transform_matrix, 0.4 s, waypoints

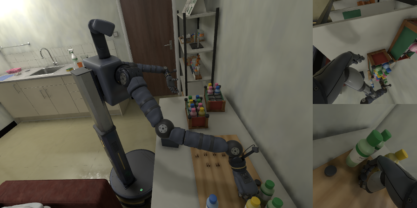R 137 -861 828, 0 0 -100, -47 -88 0, 21, tips 15 29 124, 24 64 125, 7 64 125, -10 41 57, -21 41 52. L 575 -94 972, -28 -96 7, 9 5 99, 96, tips 15 12 123, 21 -106 124, 4 -106 125, -13 -107 122, -28 -104 102. Base. Camera -310 -907 1572, 51 67 -54, 73 -67 -13
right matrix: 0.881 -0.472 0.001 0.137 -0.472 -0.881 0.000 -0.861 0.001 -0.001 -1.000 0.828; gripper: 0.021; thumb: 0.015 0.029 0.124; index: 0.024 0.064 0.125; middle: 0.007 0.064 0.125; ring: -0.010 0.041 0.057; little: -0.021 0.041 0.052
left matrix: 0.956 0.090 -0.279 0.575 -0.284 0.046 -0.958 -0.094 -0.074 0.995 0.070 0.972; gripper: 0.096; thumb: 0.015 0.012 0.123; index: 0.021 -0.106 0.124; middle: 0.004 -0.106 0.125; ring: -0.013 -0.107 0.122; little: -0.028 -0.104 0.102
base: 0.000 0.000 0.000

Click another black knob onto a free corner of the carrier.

right matrix: 0.886 -0.463 -0.001 0.146 -0.463 -0.886 0.001 -0.853 -0.002 -0.001 -1.000 0.906; gripper: 0.006; thumb: 0.015 0.037 0.122; index: 0.023 0.060 0.124; middle: 0.006 0.060 0.123; ring: -0.010 0.042 0.056
left matrix: 0.957 0.095 -0.274 0.575 -0.278 0.041 -0.960 -0.094 -0.080 0.995 0.065 0.972
